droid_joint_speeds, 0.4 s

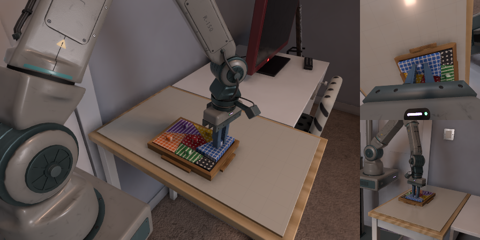R joints -1 35 -26 119 29 32 60, 465 -154 56, 0 0 -100, -96 28 0, 18. Torso joints 482. Camera -45 -314 501, 71 40 -58, 49 -87 0

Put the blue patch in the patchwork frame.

[0.03, 0.04, 0.04, 0.01, 0.04, -0.06, -0.04, 0.89, 0.000]
